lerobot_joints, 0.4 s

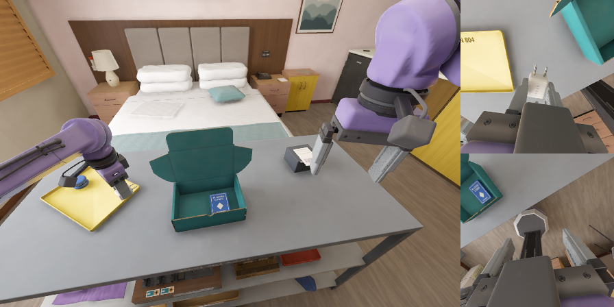R joints 154 38 63 100 96 124 -169, 396 -151 1195, 0 0 -100, 0 -100 0, 94. L joints 153 86 38 115 -41 -122 42, 416 410 981, 1 1 -100, -47 -88 -2, 34. Torso joints 696. Base. Camera 134 16 1422, 76 14 -64, 18 -98 0
{"right_j1.pos": 154.1, "right_j2.pos": 38.0, "right_j3.pos": 63.0, "right_j4.pos": 99.9, "right_j5.pos": 96.3, "right_j6.pos": 123.9, "right_j7.pos": -169.2, "right_grip.pos": 100, "left_j1.pos": 153.1, "left_j2.pos": 85.8, "left_j3.pos": 38.3, "left_j4.pos": 114.7, "left_j5.pos": -40.6, "left_j6.pos": -122.2, "left_j7.pos": 41.7, "left_grip.pos": 36, "t1.pos": 695.5, "forward.pos": 0.0, "left.pos": 0.0, "turn_left.pos": 0.0}

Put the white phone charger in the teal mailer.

{"right_j1.pos": 154.1, "right_j2.pos": 38.1, "right_j3.pos": 63.0, "right_j4.pos": 100.0, "right_j5.pos": 96.3, "right_j6.pos": 123.9, "right_j7.pos": -169.1, "right_grip.pos": 100, "left_j1.pos": 140.6, "left_j2.pos": 63.3, "left_j3.pos": 45.5, "left_j4.pos": 115.9, "left_j5.pos": -39.4, "left_j6.pos": -100.8, "left_j7.pos": 46.3, "left_grip.pos": 34, "t1.pos": 695.7, "forward.pos": 0.1, "left.pos": 0.0, "turn_left.pos": 0.0}
